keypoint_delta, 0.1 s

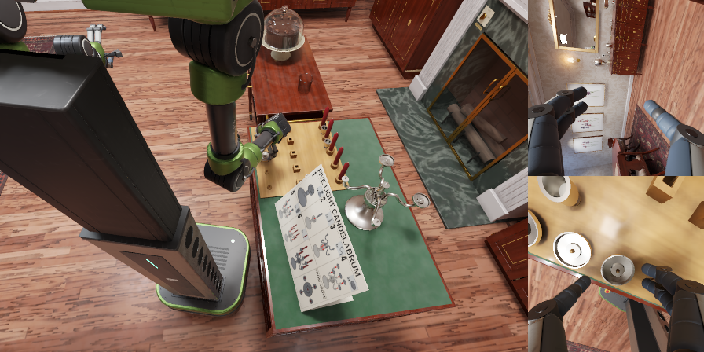R 28 973 746, 0 100 0, 62 0 -78, 71, tips 0 -45 146, 12 43 147, -12 44 147. L -560 585 926, -12 18 98, 2 98 -18, 80, tips 0 49 146, 12 -48 147, -12 -48 147. Base. Camera 1817, 2 85 53, 100 -2 0

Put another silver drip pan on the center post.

R500513497499499506504499499t500500500i500500500m500501500 L500500500500504499500495501t500500500i500500500m500500500 B500500500
